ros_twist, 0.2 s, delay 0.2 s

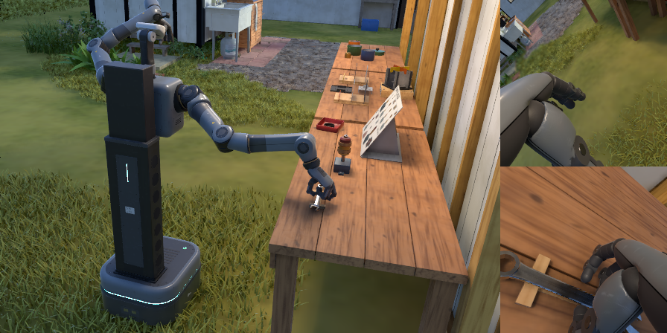R -183 -848 863, 1 17 -99, -13 -98 -17, 17, tips 17 23 108, 26 70 109, 6 43 72, -13 41 63. L 577 184 1253, 0 0 -100, -100 -1 0, 96, tips 17 13 122, 29 -106 123, 6 -107 125, -18 -107 121. Base. Camera -1837 -1078 1719, 87 27 -41, 31 -95 4

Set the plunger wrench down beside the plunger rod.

right_twist: {linear: {x: 0.000, y: 0.000, z: 0.054}, angular: {x: 0.00, y: 0.00, z: 0.00}}
right_gripper: {position: 0.018}
right_thumb: {thumb_x: 0.000, thumb_y: 0.000, thumb_z: 0.000}
right_index: {index_x: 0.000, index_y: 0.000, index_z: 0.000}
right_middle: {middle_x: 0.000, middle_y: 0.000, middle_z: 0.000}
right_ring: {ring_x: 0.000, ring_y: 0.000, ring_z: 0.000}
left_twist: {linear: {x: 0.000, y: 0.000, z: 0.000}, angular: {x: 0.00, y: 0.00, z: 0.00}}
left_gripper: {position: 0.096}
left_thumb: {thumb_x: 0.000, thumb_y: 0.000, thumb_z: 0.000}
left_index: {index_x: 0.000, index_y: 0.000, index_z: 0.000}
left_middle: {middle_x: 0.000, middle_y: 0.000, middle_z: 0.000}
left_ring: {ring_x: 0.000, ring_y: 0.000, ring_z: 0.000}
cmd_vel: {linear: {x: 0.000, y: 0.000}, angular: {z: 0.00}}
